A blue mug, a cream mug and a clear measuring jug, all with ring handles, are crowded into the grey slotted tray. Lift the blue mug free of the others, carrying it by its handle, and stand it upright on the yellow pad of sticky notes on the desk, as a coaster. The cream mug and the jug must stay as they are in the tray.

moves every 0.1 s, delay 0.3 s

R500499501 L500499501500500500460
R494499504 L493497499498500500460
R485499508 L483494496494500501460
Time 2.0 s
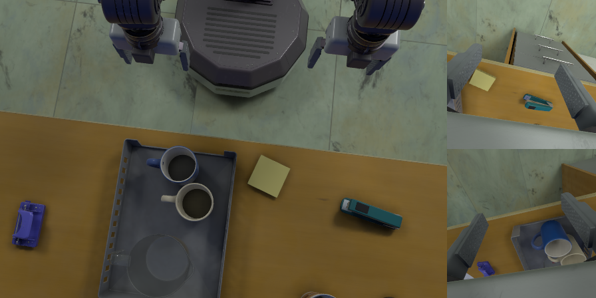C580 R470689328500600500599500488104e467648401 L560687324500600500599500488104e569650396

R475500513 L468490491489500501460
R469500515 L457487488485500502460
R467499516 L448484486483500502460
R467499515 L445482486482500503460
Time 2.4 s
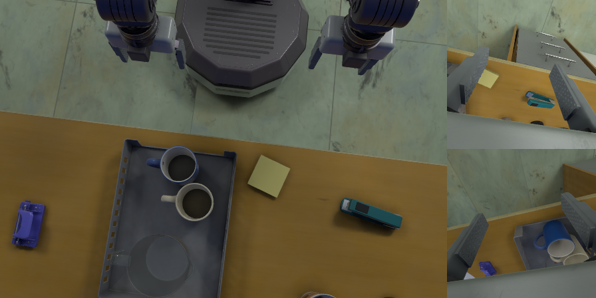C580 R468689328500600500599500488104e466648402 L558686323500600498599500488085e569650396

R469500516 L444481485481500503466
R469499515 L444480485481500503500
R469499516 L444479485481500503500
R468499515 L443478486481500503500
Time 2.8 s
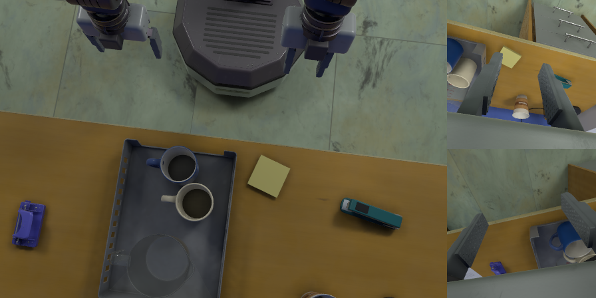C580 R455689334501600500599499488104e463649407 L537680318497597475599500488045e568650397

R468500515 L444479487481501503500
R469500515 L444479487481501503500
R472499514 L444478486481501503500
R477499512 L444478486482500503500
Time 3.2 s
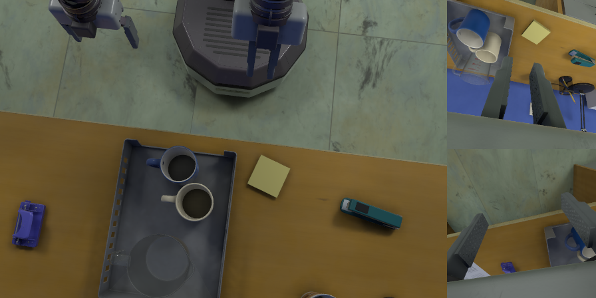C580 R445689339500600500599500488104e460650410 L519673313495589455599499488024e574647387

R485499508 L445478486482500503500
L444478485482500503500
R499499502 L446479484481500503500
L446480483482501503500
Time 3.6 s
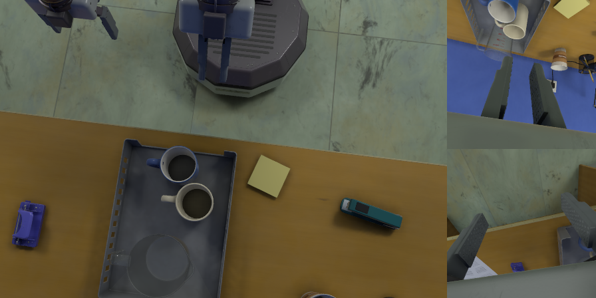C580 R433690344500600500599500488104e458651413 L495665307492573432599499488024e574634365

L451482482483501502500
L459486481485501502500
L470491482488500502500
L483496484491500502500
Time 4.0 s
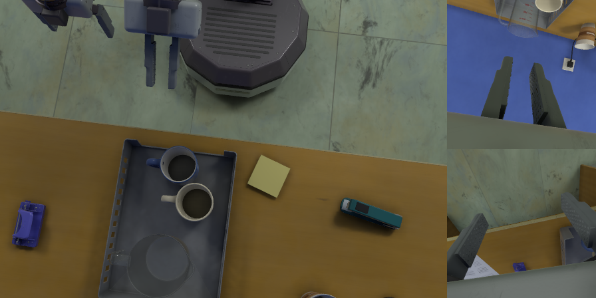C580 R432690345500600500599500488104e457651413 L474658300490555417599500488024e557617350

L492499489495500501500
hold
hold
hold
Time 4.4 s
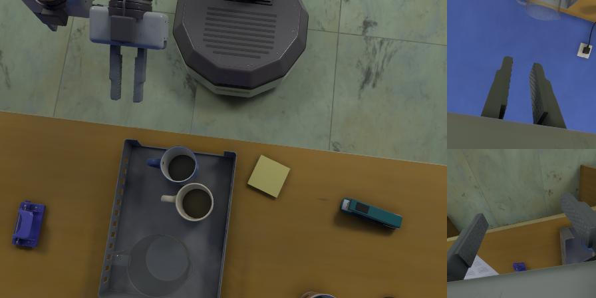C580 R432690345500600500599500488104e457651413 L464655294489542410599500488024e542609350

hold
hold
hold
R502498501 L503499501
L503499502
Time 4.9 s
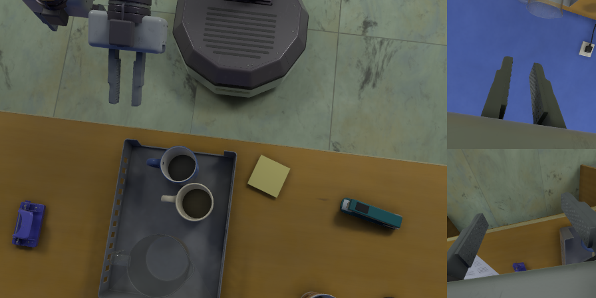C580 R432690345500600500599500488104e457651413 L463655292489541409599500488024e541609350

hold
hold
hold
hold
R501502501 L501501501
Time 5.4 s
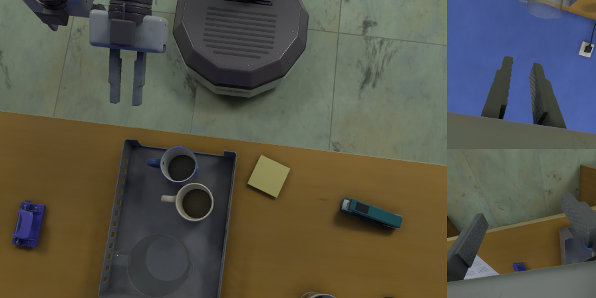C580 R432689345500600500599500488104e457651413 L463655293489541409599500488024e542609350

R501506501e499507498 L501506501e500508500
R501512501e499514498 L502512501e500514500
R501518501e499520498 L502518501e500521500
R501522500e500521498 L501521501e499523501
R501527501e500523499 L501527501e498526503
R501528501e500524499 L501528501e498527503
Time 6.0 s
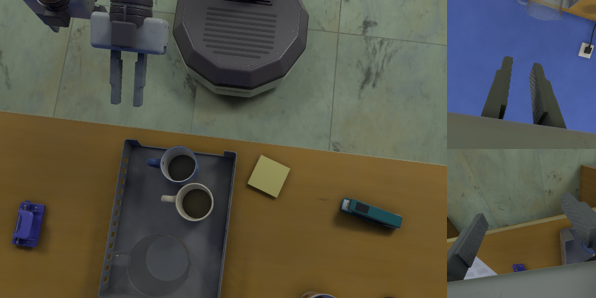C580 R432692345500600500599500488104e457653413 L463658293489541409599500488024e541612350

R501526501e500524499 L501526501e499526502
R501523501e500524498 L501523502e499525501
R501523501e500524498 L501523502e500525501
R501523501e499524498 L502523501e500525501
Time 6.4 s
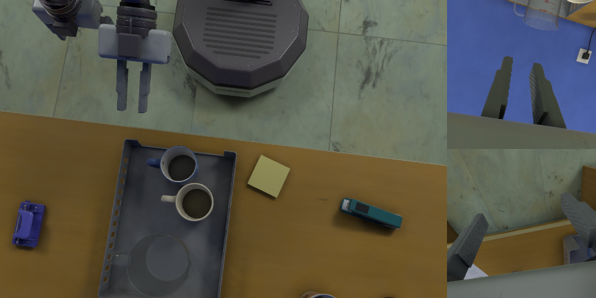C580 R432702345500600500599500488104e457662414 L463668292489541409599500488024e541620350

R501523501e499524498 L502523501e500525501
R501522501e499524498 L502522501e500525501
R501523501e499524498 L501523501e499525501
R501522501e499524498 L501522501e499525501
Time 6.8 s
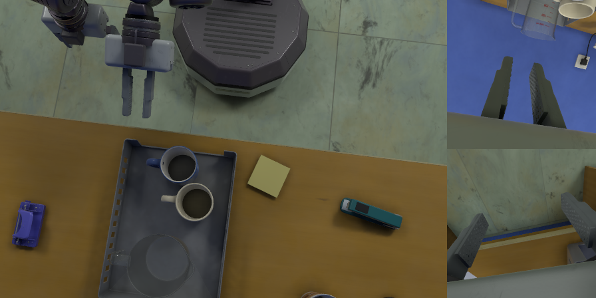C580 R432711345500600500599500487104e458671414 L463677293489541409599500488024e541630350

R501523501e499524498 L501523501e499525501
R501524501e500524498 L501523501e499526501
R501523501e500524498 L501523501e500526501
R501523501e499524498 L501523501e500525501
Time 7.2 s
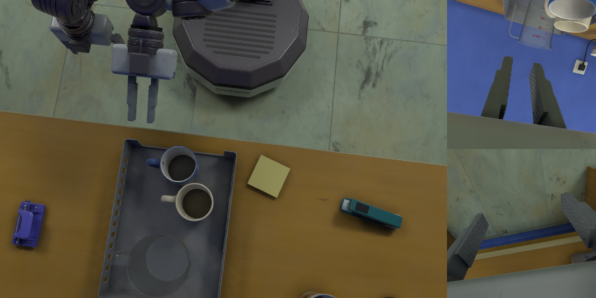C580 R432720345500600500599500488104e457680414 L463686293489541409599500488024e541639350

R501522500e499524498 L501522501e500525501
R501524500e499524498 L501524501e499525501
R501523500e500524498 L501523501e500525501
R501524501e500524498 L501524501e499525501
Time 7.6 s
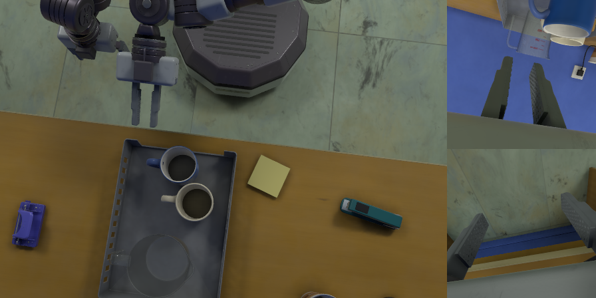C580 R432728345500600500599500488104e458689414 L463694293489541409599500488024e541648350

R501523501e500524499 L501523501e500525501
R501522501e499524498 L501522501e500525501
R501521501e499524498 L501521501e500525500
R500519501e499524497 L501518501e501524499
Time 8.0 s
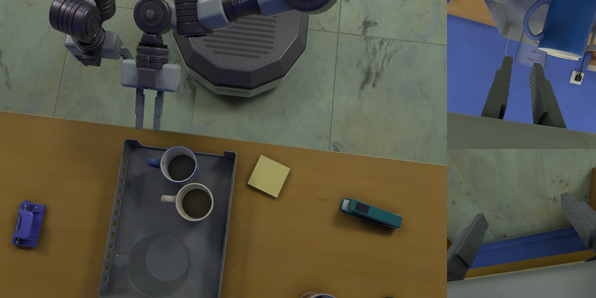C580 R432738345500600500599500488104e457698414 L463704293489541409599500488024e541657350

R501515501e499521497 L502515501e501520499
R501509500e499513497 L501509501e500514500
R501503500e499505498
hold
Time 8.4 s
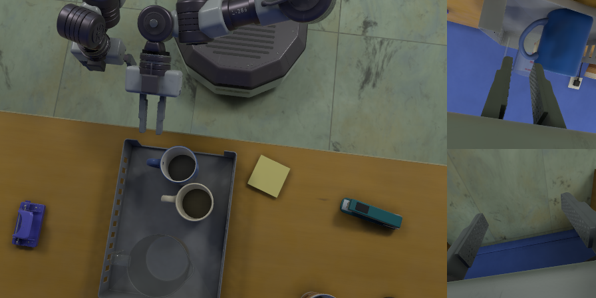C580 R432746345500600500599500488104e457707414 L463712293489541409599500488024e541666350

L501500501
hold
hold
L501500500
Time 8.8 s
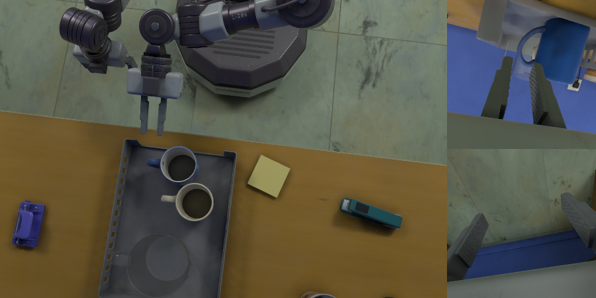C580 R432749345500600500599500488104e457711413 L463715293489541409599500488024e542669350

L500503493
L499507486
L498510479
L497510478
L498510478
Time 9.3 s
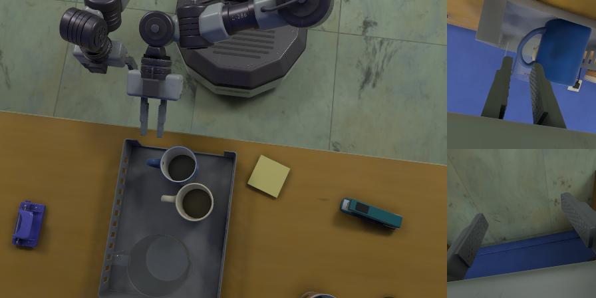C580 R432749345500600500599500488104e457711413 L463716291489541409599500488024e541669350

L499509479
L499508482
L499507484
L499505487
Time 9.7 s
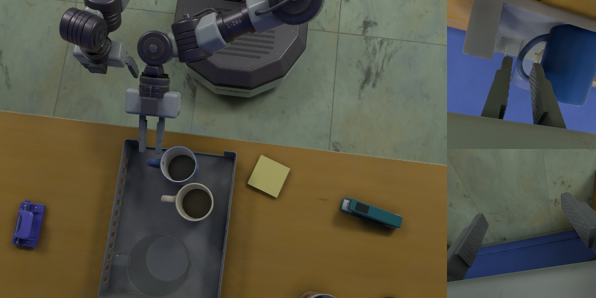C580 R432749345500600500599500488104e457711413 L462720282489541409599500488024e538671353

L500504489
L500502494
hold
hold
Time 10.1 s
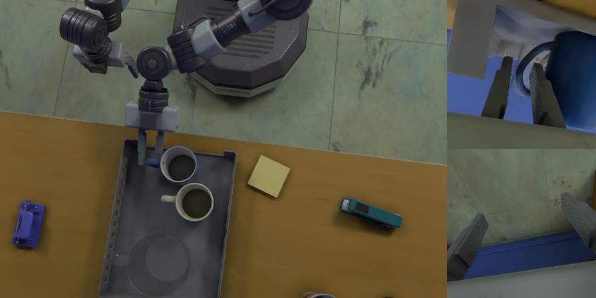C580 R432749345500600500599500488104e457711413 L461723276489541409599500488024e534672355

L502498501500500500476
hold
hold
hold
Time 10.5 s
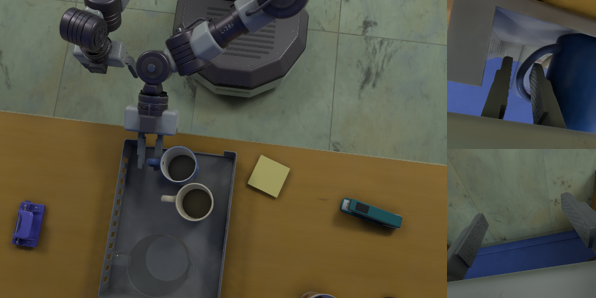C580 R432749345500600500599500488104e457711413 L461724275489541409599500488024e532672356

L501499501
hold
hold
hold
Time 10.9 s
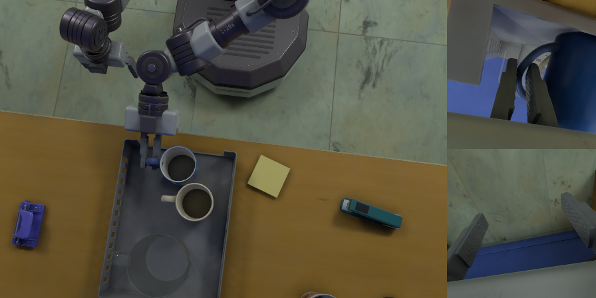C580 R432749345500600500599500488104e457711413 L461723275489541409599500488014e532672356

hold
hold
L500491501
L500480501
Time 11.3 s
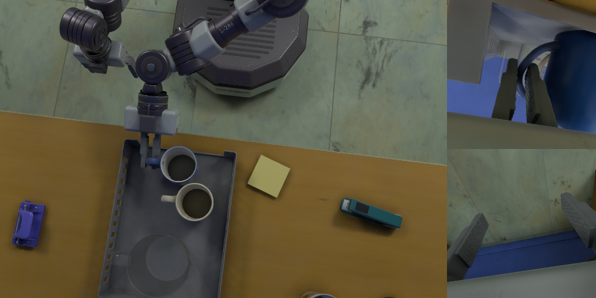C580 R432749345500600500599500488104e457711413 L461723275490541409599498488013e532671356

L500467501
L502458500
L504451501e515482482
L506450501499501499500e518482482
L517455503499506499500e537486479
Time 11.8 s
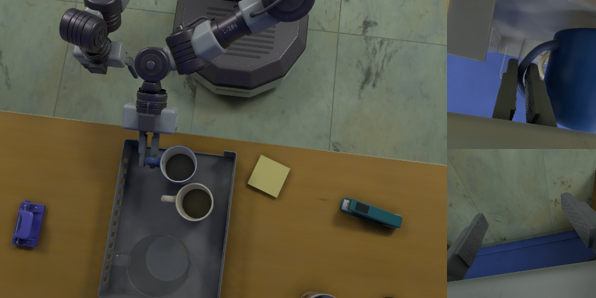C580 R432749345500600500599500488104e457711413 L461718275489541410599500488012e535670353

L530462505499512499500
L544472507499517499500
L551482508499519500500
L553492509499520499500e586502498
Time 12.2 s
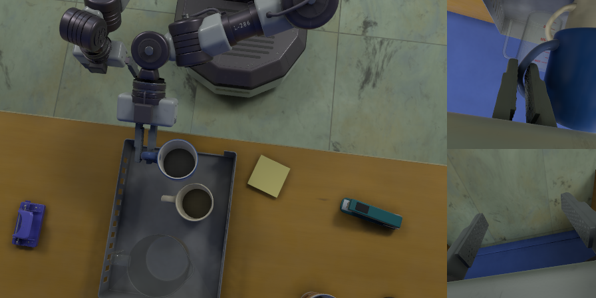C580 R432749345500600500599500488104e457711413 L462703275488541410599500487012e543664346

L553497510499521499500e584499505
L551502510499521499500e580494510
L552506510500521499500e575491515
L552514510500520499500e569489519
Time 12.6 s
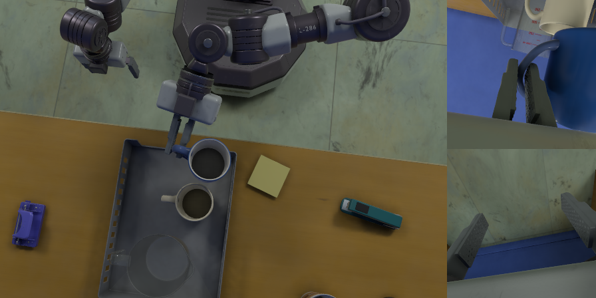C580 R432749345500600500599500488104e457711413 L477693277469541414594500467012e574664342

L550520510499520499500e561490522
L543527509499518499500
L534531508499516499500
L523532507500513499500
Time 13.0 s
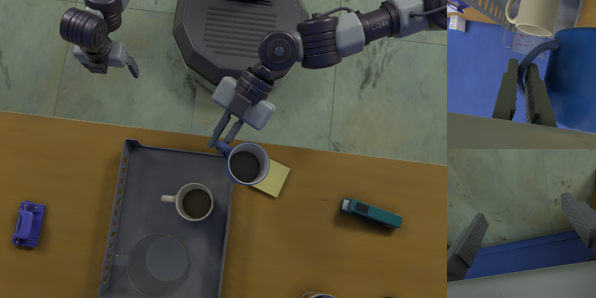C580 R432749345500600500599500488104e457711413 L499695281446541426580499440012e603661347

L515530506499510499500
L507524504
L504517502499502499500
L501509502
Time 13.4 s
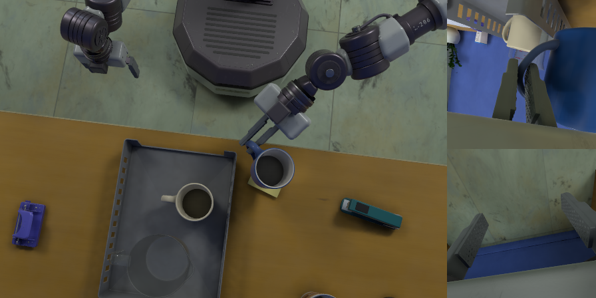C580 R432749345500600500599500488104e457711413 L512706284431540440566499425012e617661354

hold
hold
hold
hold
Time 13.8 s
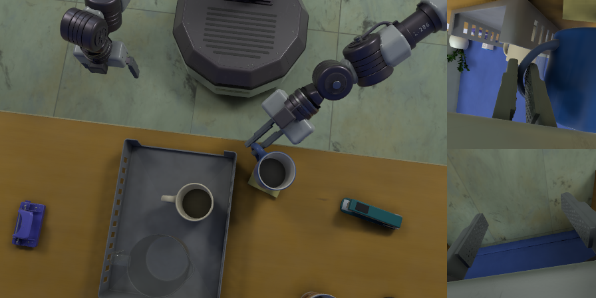C580 R432749345500600500599500488104e457711413 L514714285428541443562498421012e617663356

hold
L499498500
L498498500
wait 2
L500498501
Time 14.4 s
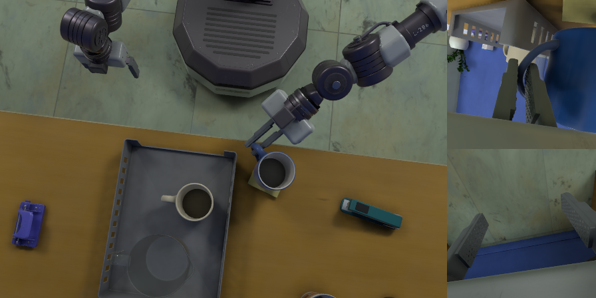C580 R432749345500600500599500488104e457711413 L514714285428541443562498421012e617664356

hold
L500499501
L501506501497500498500
L502514501496500497500
L501518501495500497500
L500515501
L500510501498500499500
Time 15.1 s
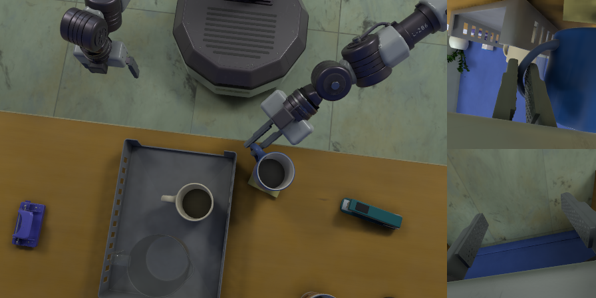C580 R432749345500600500599500488104e457711413 L514715284429541443562497421012e617664356

L501506502
L500502502
L500500501
L500500501
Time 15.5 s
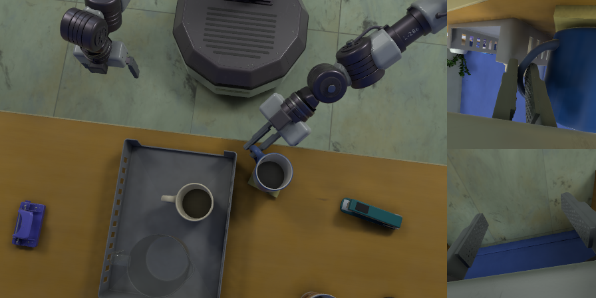C580 R432749345500600500599500488104e457711413 L514721284430540441561493421012e615668357

hold
hold
L500500501500500500512
hold
hold
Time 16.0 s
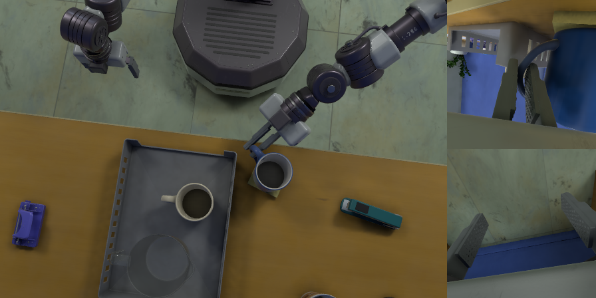C580 R432749345500600500599500488104e457711413 L514722285430540441561492421012e615668357

hold
hold
hold
L502498503
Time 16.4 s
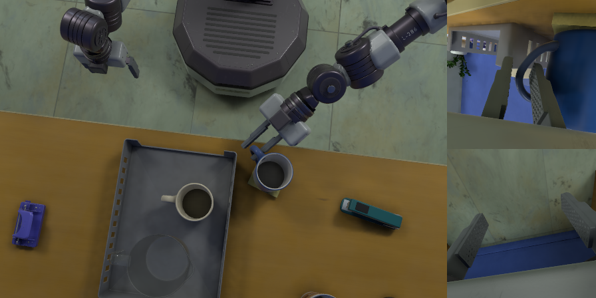C580 R432749345500600500599500488104e457711413 L514722285430540441561492421024e615668357

L507495507e507494501
L513492511
L517489514
L520488518500500500540
L523485521500500500540
L525481523500500500540
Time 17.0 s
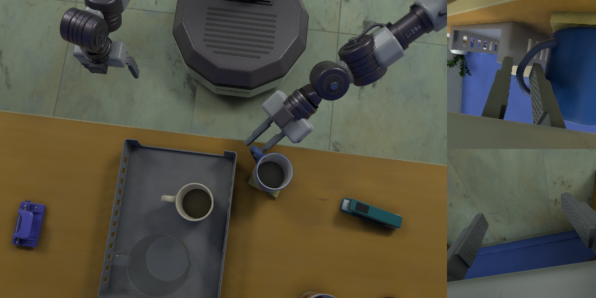C580 R432749345500600500599500488104e457711413 L516721286430540441561492421024e617667358

L526478523500500500540
L524478521500500500540
L519479517500500500540
L514482513500501500540
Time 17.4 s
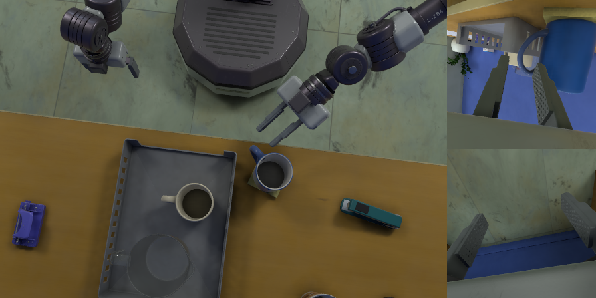C580 R432749345500600500599500488104e457711413 L523717292430540441562492422033e627663363

L510485509500501500540
L507490506
hold
L500498502
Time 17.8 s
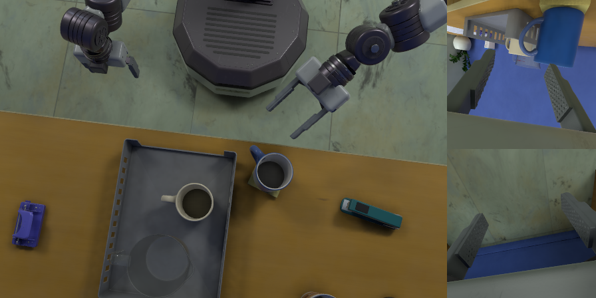C580 R432749345500600500599500488104e457711413 L533708300430540441562492422073e636657369

hold
hold
hold
hold
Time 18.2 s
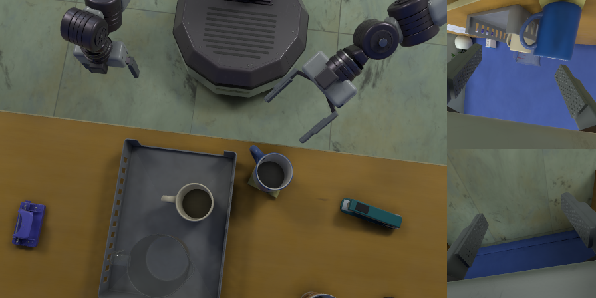C580 R432749345500600500599500488104e457711413 L534706301430540441561492421104e638655371

hold
L499500502
hold
hold
L500499501
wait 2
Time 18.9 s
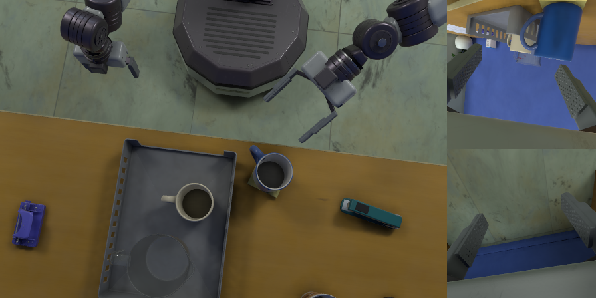C580 R432749345500600500599500488104e457711413 L534706302430540442561492421104e638655371

hold
hold
hold
hold
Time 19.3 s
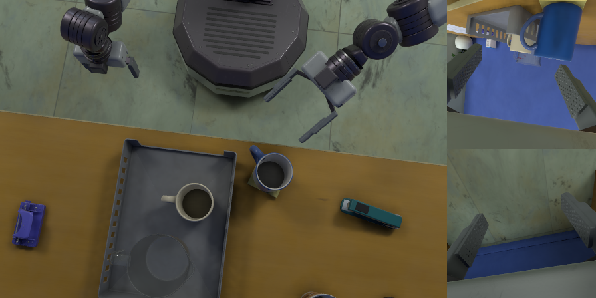C580 R432749345500600500599500488104e457711413 L534706302430540442561492421104e638655371

hold
hold
hold
hold
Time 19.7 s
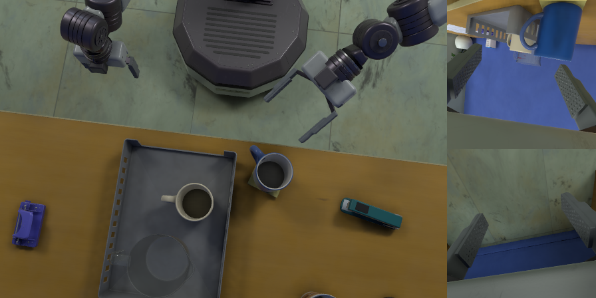C580 R432749345500600500599500488104e457711413 L534706302430540442561492421104e638655371

done
